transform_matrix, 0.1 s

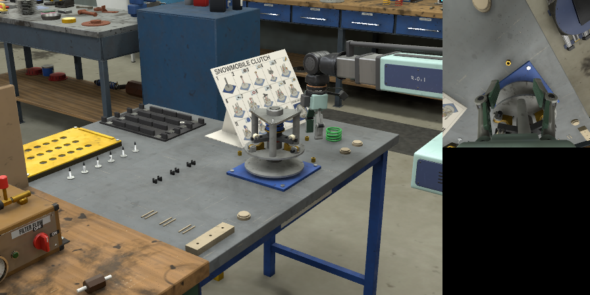R 611 -124 112, 0 5 -100, -81 59 3, 63. Base. Camera -333 1516 795, 59 -72 -36, -78 -62 -2
matrix: -0.593 -0.805 -0.002 0.611 -0.804 0.592 0.050 -0.124 -0.039 0.031 -0.999 0.112; gripper: 0.063
base: 0.000 0.000 0.000

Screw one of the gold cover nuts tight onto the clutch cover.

matrix: -0.318 -0.948 0.002 0.621 -0.948 0.318 0.011 -0.141 -0.011 0.002 -1.000 0.071
